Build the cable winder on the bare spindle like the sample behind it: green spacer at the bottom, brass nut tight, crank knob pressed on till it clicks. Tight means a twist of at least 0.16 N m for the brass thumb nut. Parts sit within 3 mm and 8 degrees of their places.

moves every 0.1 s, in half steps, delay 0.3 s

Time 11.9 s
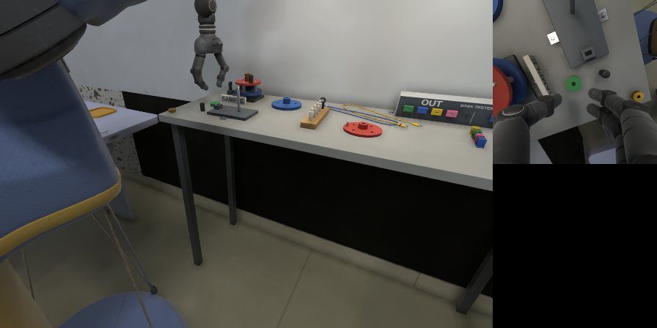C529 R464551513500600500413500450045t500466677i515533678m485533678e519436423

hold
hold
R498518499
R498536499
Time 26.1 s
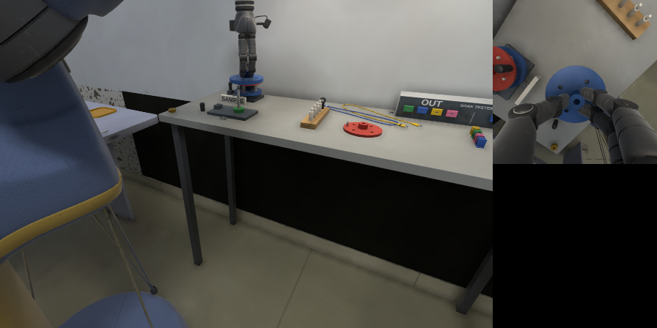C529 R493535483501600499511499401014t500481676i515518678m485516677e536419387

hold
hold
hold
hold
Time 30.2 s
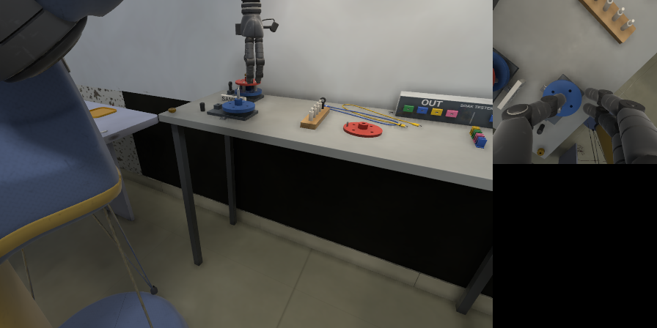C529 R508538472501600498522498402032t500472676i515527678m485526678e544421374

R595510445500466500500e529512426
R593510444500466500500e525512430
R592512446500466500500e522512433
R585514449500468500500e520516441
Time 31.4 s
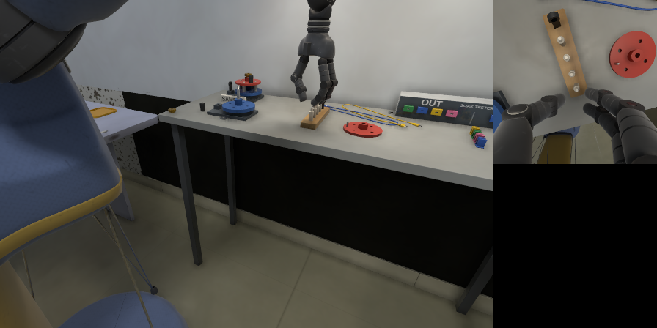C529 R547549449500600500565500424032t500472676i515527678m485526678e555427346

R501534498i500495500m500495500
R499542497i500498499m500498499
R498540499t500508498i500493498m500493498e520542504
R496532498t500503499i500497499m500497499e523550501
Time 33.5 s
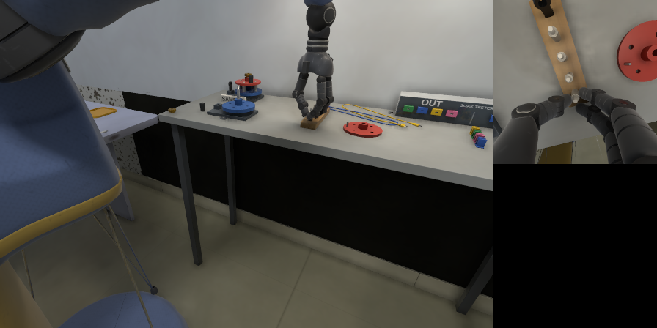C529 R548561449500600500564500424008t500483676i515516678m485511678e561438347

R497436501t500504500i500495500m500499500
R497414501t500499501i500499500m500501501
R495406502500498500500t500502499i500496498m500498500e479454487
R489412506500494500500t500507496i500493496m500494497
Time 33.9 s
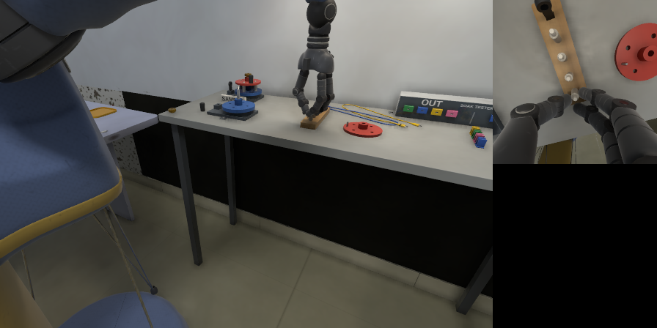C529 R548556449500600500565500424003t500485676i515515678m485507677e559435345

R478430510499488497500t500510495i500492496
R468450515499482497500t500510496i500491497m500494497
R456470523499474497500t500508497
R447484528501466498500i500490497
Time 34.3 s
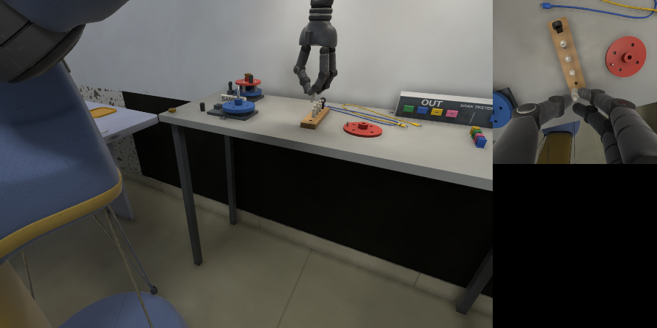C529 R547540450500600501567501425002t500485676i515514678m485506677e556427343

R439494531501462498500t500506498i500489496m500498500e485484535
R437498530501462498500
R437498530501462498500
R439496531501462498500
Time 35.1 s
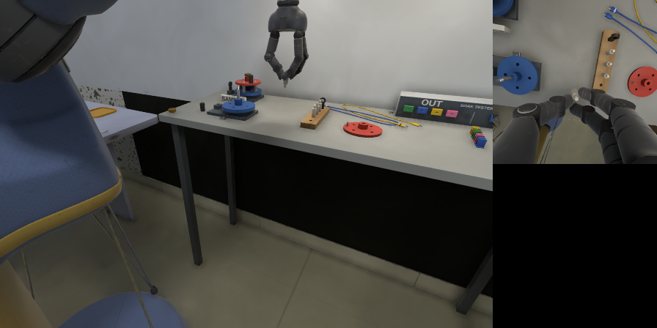C529 R527533460503600501593498463000t500487675i515514678m485501675e548418356

R437496530503460499500
R440496529501462498500
R441502527501464498500
R446508525501468498500
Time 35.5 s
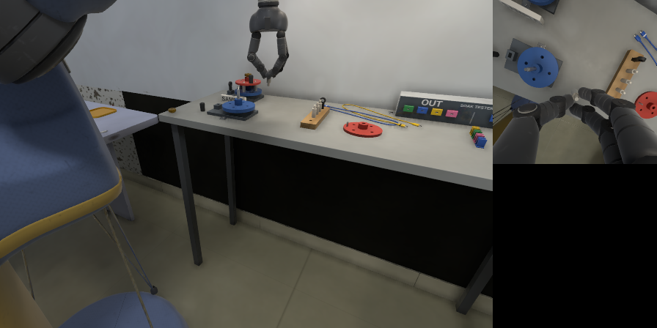C529 R513533467504600503600496494000t500487675i515515678m485501675e542414366

R457518521503474499500
R467528516503480499500
R481544509502488501500
R490554502500494500500
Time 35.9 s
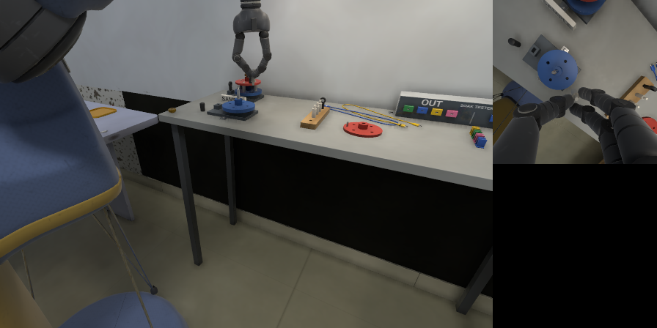C529 R501535473505600504598494519000t500487675i515515678m485501675e538413374

R496562500e512534523
R494558500
R494536500
hold
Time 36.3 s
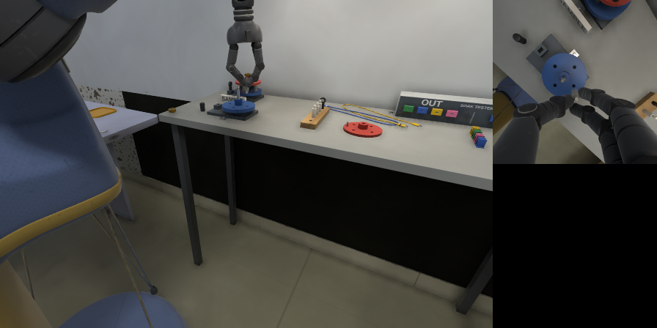C529 R498545475505600505596494527000t500487675i515515678m485501675e540419380

hold
hold
R501502498503500499500
R502508496
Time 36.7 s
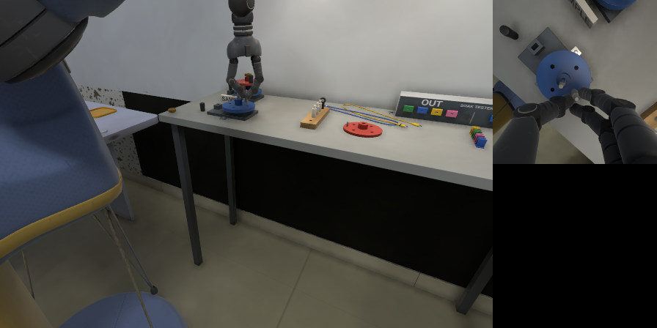C529 R498552475505600505596494526000t500487675i515515678m485501675e541421382

R502510496503500499500
R500508500503500499500
R498510499
R498512499t500506498i500488495
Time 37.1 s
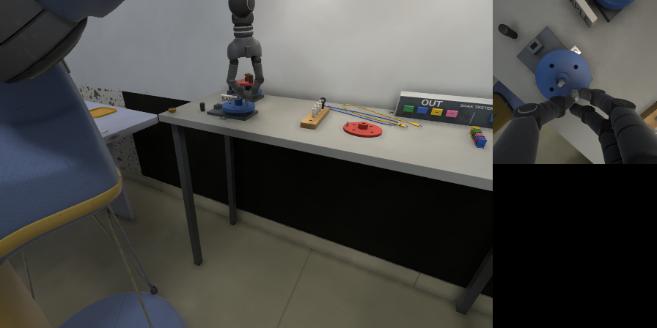C529 R498553474505600507596493526000t500487675i515515678m485501675e542422381

R498510499500500500500
hold
hold
hold
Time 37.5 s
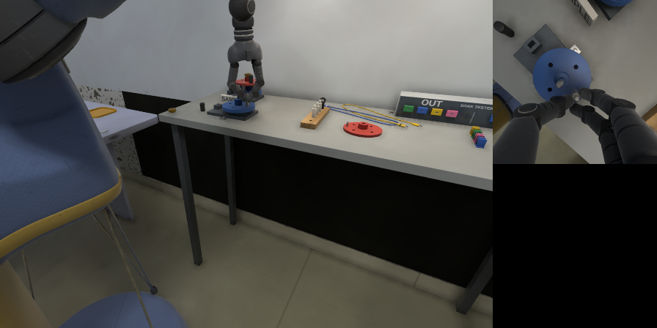C529 R499555474505600508596493526000t500487675i515515678m485501675e542423381

R497502501t500504499i500494498
R497508501t500501500i500499500m500501500
Rt500499500i500502500m500502500
Rt500497500i500503500m500503500
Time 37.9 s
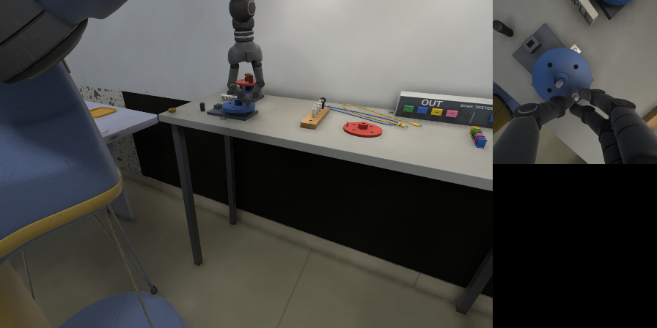C529 R499555474505600508596493526000t500487676i515514678m485501675e542424381

Rt500496499i500503499m500504500
Rt500493500i500505500m500511501
Ri500504500m500514502
Rt500497501i500501500m500512502
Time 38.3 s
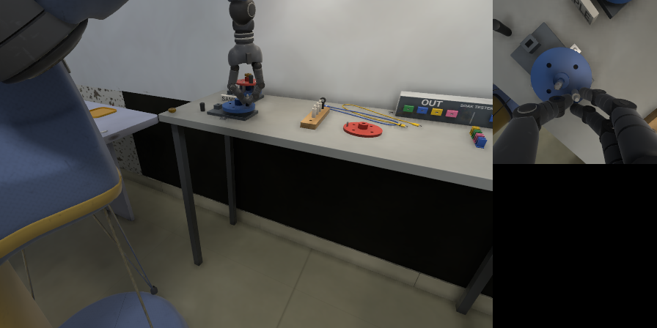C529 R499557475505600508596493526003t500485676i515517678m485503675e543424381

R496494498t500499501i500501500m500509502
R498474499t500499501
R497448501m500503501
R500424500e487460473
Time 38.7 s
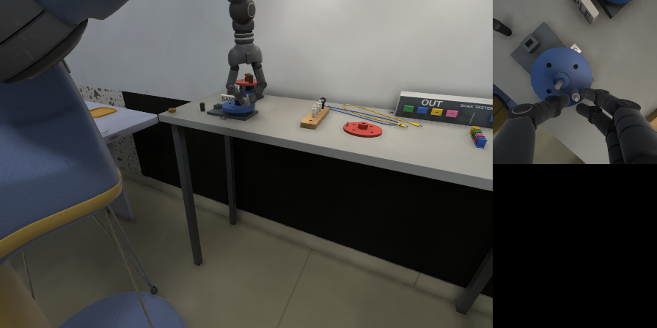C529 R499557475505600508596493526016t500479676i515521678m485515677e543424381

R503414499500504500500e485456468
R515426495499512502500m500501500e492468466
R530452491499520502500
R547480485497528501500
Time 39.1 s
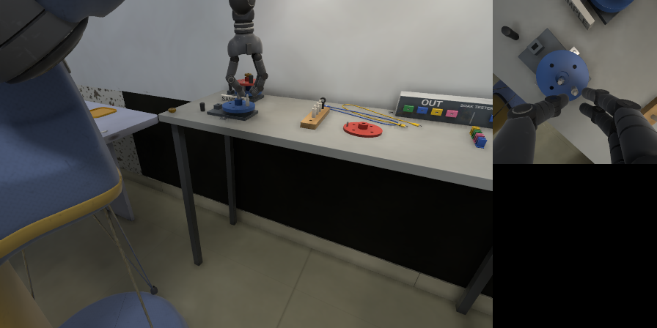C529 R499548474505600508596493526020t500478677i515521678m485520678e541419378

R556498480497536503500i500499500
R561506478498540504500
R561506478499540502500
R561506478497540501500
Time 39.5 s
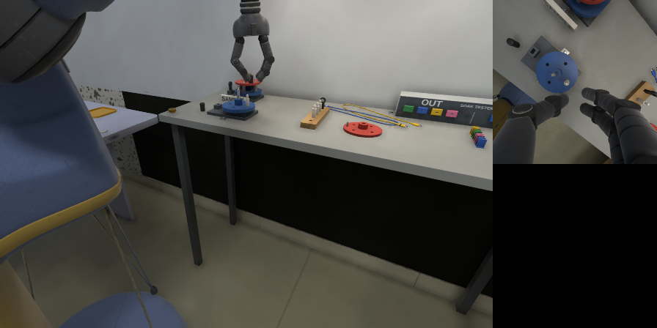C529 R505537472505600507599494513020t500478677i515521678m485520678e541415371

R561506478497540501500
R563508479499540502500e521520472
R561508478499540502500
R561506478497540501500
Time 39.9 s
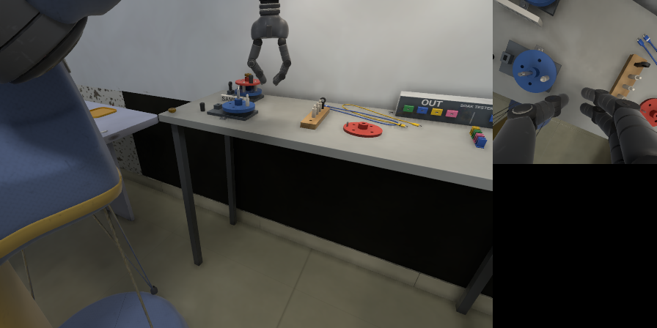C529 R520539467504600504598497481020t500478677i515520678m485520678e548420362

R561506478497540503500
R563508479497540503500
R563508479499538502500
R561506478499538502500
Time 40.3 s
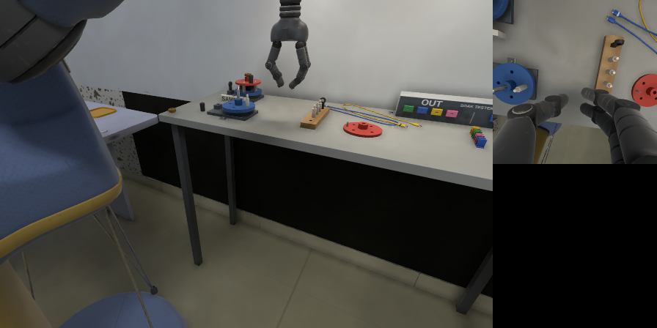C529 R532540463503600502590498457020t500478677i515520678m485520678e551423358

R554510479499536502500e515520480
R539528486498526499500
R518542493498514499500
R504532500
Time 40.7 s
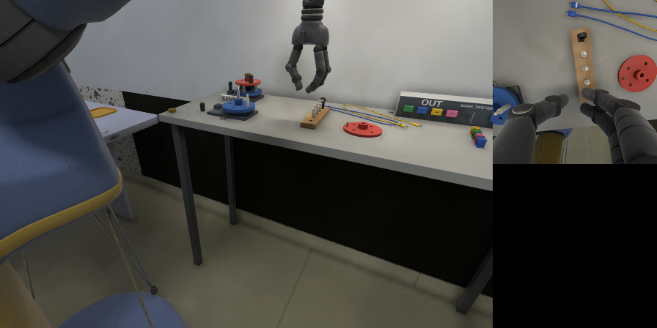C529 R546542458500600501574500433020t500478677i515520678m485520678e555428352

hold
hold
hold
hold
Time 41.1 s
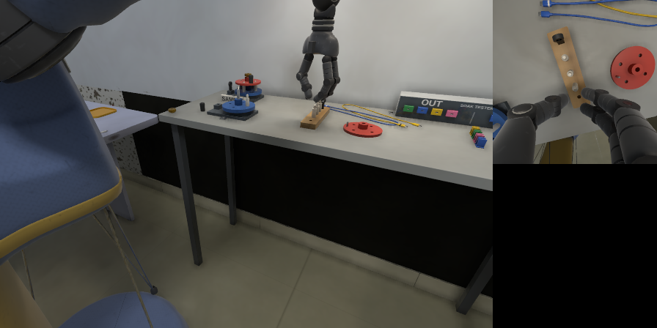C529 R552550457499600500565500424020t500478677i515520678m485521678e557432351

R498516499
R496536500
R496546498
R496540500
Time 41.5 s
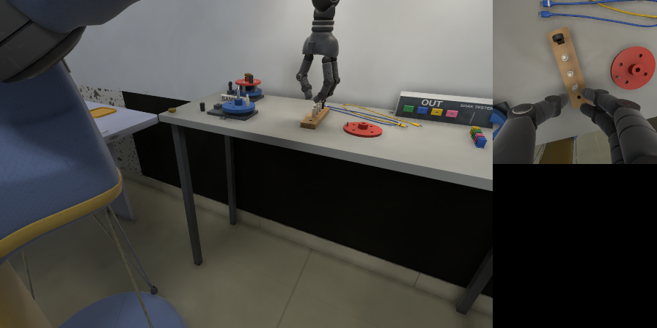C529 R552549457500600500565500424020t500478677i515520678m485521678e557432351

R496532498
R496520498
R498508499
R497502501
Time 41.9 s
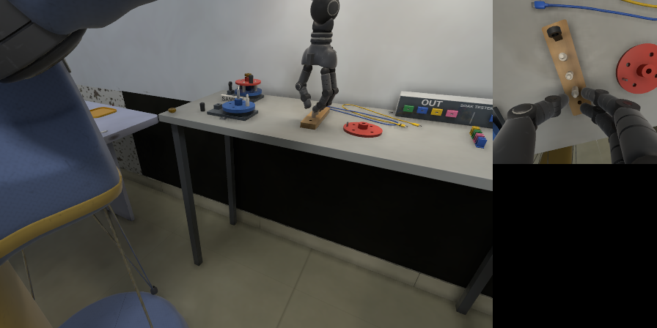C529 R552559457500600500565500424020t500478677i515520678m485521678e559438353

hold
hold
R497496501t500505500i500496500m500496500
Rt500506500i500495500m500495500
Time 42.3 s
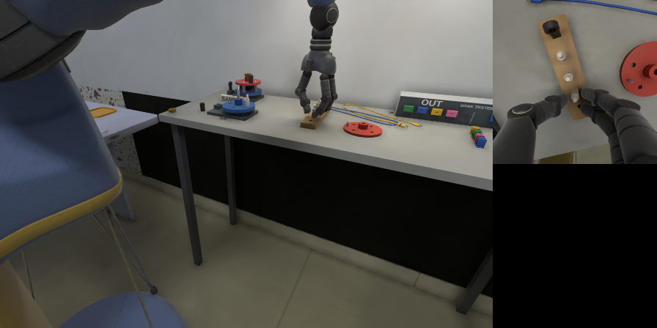C529 R552561457500600500565500424020t500478677i515520678m485521678e560439353

Rm500495500
R497496501t500506500i500495500m500495500
Rt500506500i500495500m500495500
R498496499500502500500t500501500i500499500m500495500
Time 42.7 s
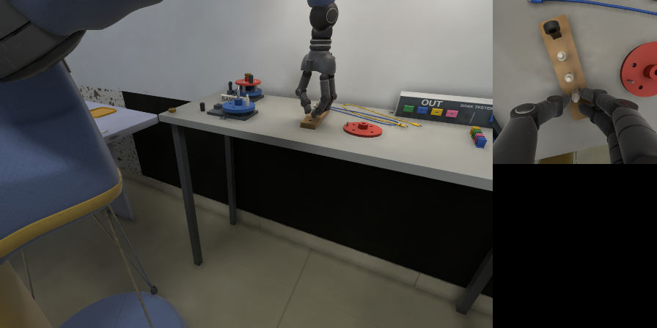C529 R552561457500600500565500424012t500483677i515517678m485517678e560439354

Ri500500499m500495500
Ri500500499m500495500
Rt500505498i500496499m500499499
R496494500t500509497i500493498m500497498
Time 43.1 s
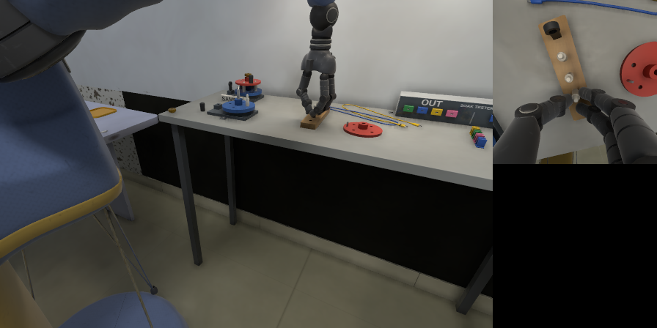C529 R552561457500600500564500424006t500485677i515516679m485512678e560439353

R496480500t500513495i500490497m500495497
R497462501501498498500t500512495i500488496m500494497e493480497
R497436501e486466492
R496414500t500509496i500486495e482458490
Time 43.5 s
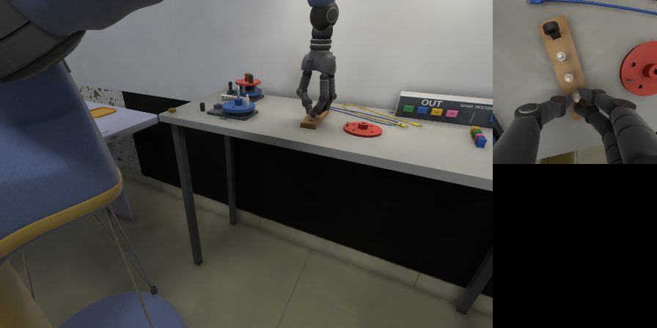C529 R552561457500600500564500424002t500488676i515516678m485508677e560439353

R491408501e482460490
R483412504e480460496
R466430509498500499500
R444448513
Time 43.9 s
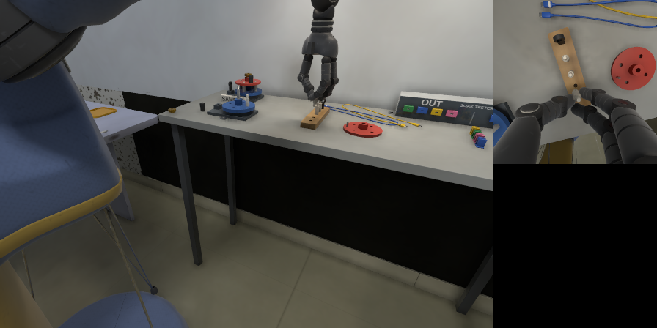C529 R552547457500600501565500424000t500489676i515516679m485504675e557432351

R421470519497500497500
R404486522
R394494525497500497500
R392496524e473480554
